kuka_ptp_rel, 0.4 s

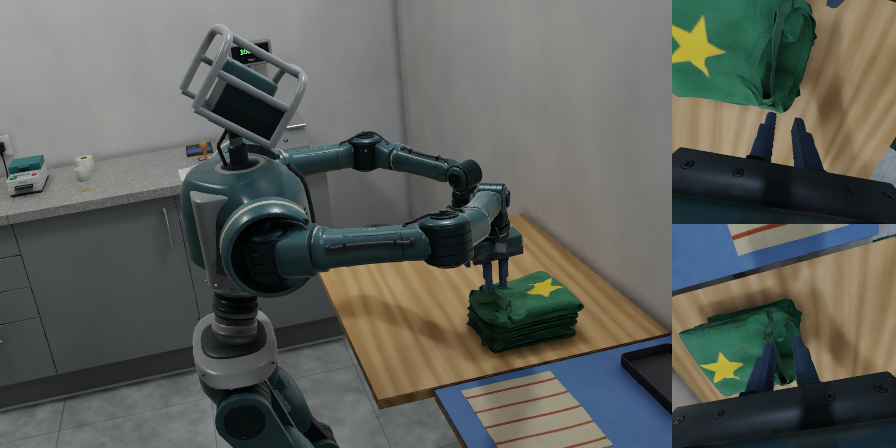R joints 94 25 -101 82 -86 77 146, 527 -92 168, 5 6 -100, -100 -1 -5, 21. L joints 86 17 -90 77 86 -85 -29, 525 36 167, 4 -5 -100, -100 -1 -4, 20. Torso joints 450. Base. Camera -27 -1456 970, 15 91 -39, 97 -20 -11

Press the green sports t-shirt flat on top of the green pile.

R: PTP_REL {A1 -2.83, A2 -3.32, A3 0.46, A4 -8.12, A5 1.29, A6 -0.71, A7 -4.91}
R: GRIP(24.3)
L: PTP_REL {A1 -2.22, A2 -1.08, A3 0.33, A4 -5.84, A5 0.23, A6 1.82, A7 -4.60}
L: GRIP(27.3)
